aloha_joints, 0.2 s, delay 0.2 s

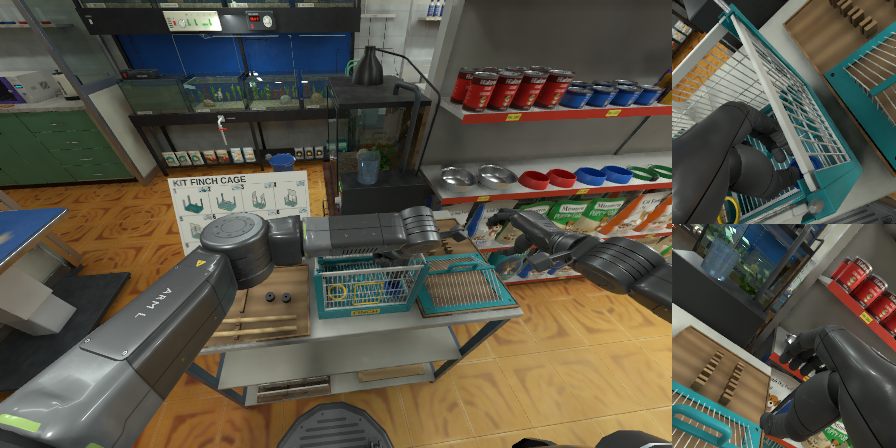R joints 117 104 -127 118 43 -24 40, 435 -459 209, 47 1 -88, 88 3 47, 60, tips 15 9 124, 21 84 126, 4 84 126, -12 84 122, -28 87 109. L joints 80 -14 -91 74 57 -90 91, 400 -190 127, -25 1 -97, -97 -4 25, 10, tips 15 -34 125, 23 -59 125, 6 -59 125, -10 -41 66, -21 -39 59. Torso joints 380. Base. Head -5 43. Camera 74 -12 628, 73 -6 -68, -9 -100 0
[1.388, -0.245, -1.590, 1.291, 0.997, -1.567, 1.584, 0.11, 0.015, -0.034, 0.125, 0.023, -0.059, 0.125, 0.006, -0.059, 0.125, -0.010, -0.041, 0.066, -0.021, -0.039, 0.059, 2.047, 1.817, -2.222, 2.065, 0.748, -0.415, 0.700, 0.63, 0.015, 0.009, 0.124, 0.021, 0.084, 0.126, 0.004, 0.084, 0.126, -0.012, 0.084, 0.122, -0.028, 0.087, 0.109, 0.380, 0.000, 0.000, 0.000, -0.086, 0.751]

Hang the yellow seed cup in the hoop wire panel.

[1.552, -0.244, -1.525, 1.305, 1.143, -1.633, 1.562, 0.11, 0.015, -0.034, 0.125, 0.023, -0.059, 0.125, 0.006, -0.059, 0.125, -0.010, -0.041, 0.066, -0.021, -0.039, 0.059, 2.040, 1.819, -2.202, 2.069, 0.769, -0.423, 0.684, 0.62, 0.015, 0.010, 0.124, 0.021, 0.085, 0.126, 0.004, 0.085, 0.126, -0.012, 0.085, 0.122, -0.027, 0.087, 0.109, 0.376, 0.000, 0.000, 0.000, -0.085, 0.749]
